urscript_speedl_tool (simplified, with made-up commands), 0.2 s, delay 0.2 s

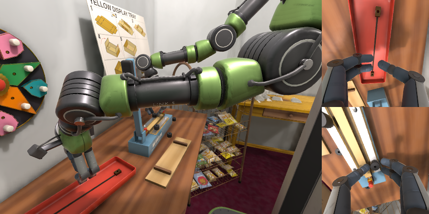R -25 298 718, -5 100 3, -84 -6 54, 25, tips 0 -21 145, 12 21 146, -12 20 146. L -196 304 317, -5 100 4, -75 -7 65, 9, tips 0 14 129, 12 -13 131, -12 -13 131. Base. Camera 382, 1 35 94, 100 -2 0

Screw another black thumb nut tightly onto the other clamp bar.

right: speedl(in_tool([0.000, 0.000, 0.000, -0.04, 0.11, -1.92]), a=5)
right: rq_move(203)
right: set_thumb([0.000, 0.000, 0.000])
right: set_index([0.000, 0.000, 0.000])
right: set_middle([0.000, 0.000, 0.000])
left: speedl(in_tool([0.000, 0.000, 0.000, 0.00, 0.00, 0.00]), a=5)
left: rq_move(237)
left: set_thumb([0.000, 0.000, 0.000])
left: set_index([0.000, 0.000, 0.000])
left: set_middle([0.000, 0.000, 0.000])
set_base([0.000, 0.000, 0.00])
